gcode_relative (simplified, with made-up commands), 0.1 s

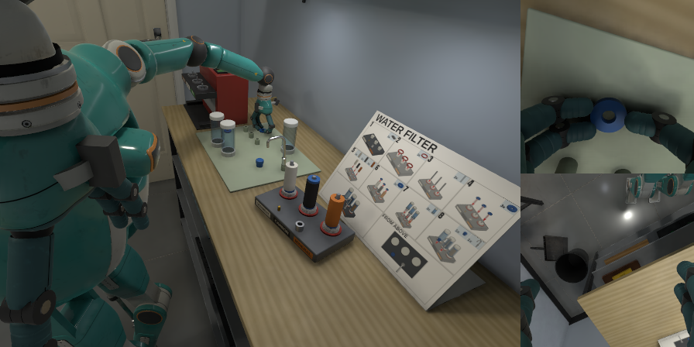R 260 -320 350, 0 0 -100, 0 100 0, 126, tips 0 -75 146, 12 74 147, -12 74 147. L 391 687 8, 1 0 -100, 64 -77 1, 25, tips 0 23 129, 12 -20 131, -12 -17 131. Base. Camera 398 -478 571, -1 83 -56, 100 4 5

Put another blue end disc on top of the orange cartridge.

T2 G91 G1 X0.0 Y0.0 Z0.0 A0.0 B0.0 C0.0 S8.1
